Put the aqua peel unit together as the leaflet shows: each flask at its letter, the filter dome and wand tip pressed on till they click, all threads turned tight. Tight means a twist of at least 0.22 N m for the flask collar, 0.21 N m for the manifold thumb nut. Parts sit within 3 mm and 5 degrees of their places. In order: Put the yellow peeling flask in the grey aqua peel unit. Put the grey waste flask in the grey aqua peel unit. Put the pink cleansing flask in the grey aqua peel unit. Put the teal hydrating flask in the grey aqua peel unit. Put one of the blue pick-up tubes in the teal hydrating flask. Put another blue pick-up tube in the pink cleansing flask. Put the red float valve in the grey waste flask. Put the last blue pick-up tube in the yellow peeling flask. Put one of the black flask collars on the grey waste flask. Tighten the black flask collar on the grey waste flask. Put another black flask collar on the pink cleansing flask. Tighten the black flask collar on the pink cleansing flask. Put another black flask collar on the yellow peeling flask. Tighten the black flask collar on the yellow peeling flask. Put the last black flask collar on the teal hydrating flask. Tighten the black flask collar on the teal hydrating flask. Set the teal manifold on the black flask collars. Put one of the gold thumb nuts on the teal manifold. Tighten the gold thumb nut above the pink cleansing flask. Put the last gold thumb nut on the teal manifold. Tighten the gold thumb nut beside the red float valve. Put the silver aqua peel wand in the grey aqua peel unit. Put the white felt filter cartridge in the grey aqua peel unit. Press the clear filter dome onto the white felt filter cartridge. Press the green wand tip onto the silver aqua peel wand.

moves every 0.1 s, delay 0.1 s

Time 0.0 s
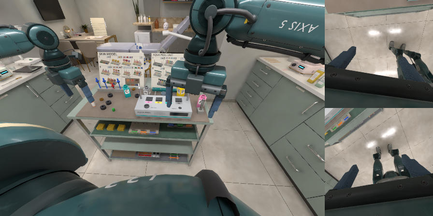C543 R521560306501600499593499464110e590515277 L417575339500600500593500464110e378523275

hold
R500503500 L500502500
R500509500e500509500 L500509500e500509500
R500517500e500517500 L500517500e500518500
R500523500e500522500 L500523500e500522500
R500525500e501523501 L500525500e500521500
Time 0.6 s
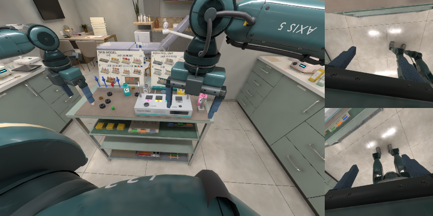C543 R521561306501600499593499464110e590515277 L417575339500600500593500464110e378522275

R500522500e500521501 L500523500e500519500
R500520500e500519500 L500520500e500518500
R500519500e500519500 L500519500e500519500
R500518500e500519500 L500518500e500519500
R500516500e500518500 L500517500e500519500
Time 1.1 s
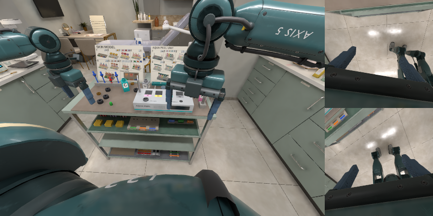C543 R521562306501600499593499464110e590515278 L417577339500600500593500464110e378523275

R500512500e499515499 L500512500e500518500
Le500511500
hold
hold
hold
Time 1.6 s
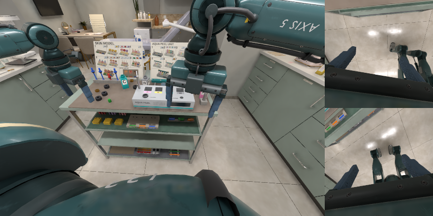C543 R521560306500600500593499464110e590515277 L417575339500600500593500464110e378524275

L500501500
B501501501
B508504507
B520509516
B532515527
B542521535
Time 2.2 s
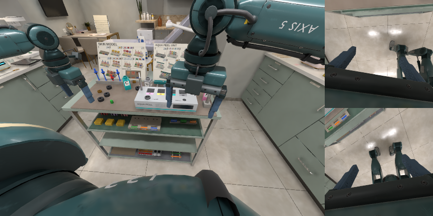C543 R521560306500600500593499464110e590516278 L417575340500600500593500464110e378524276

B550525541
B554528545
B555528547
B554528546
B550525543
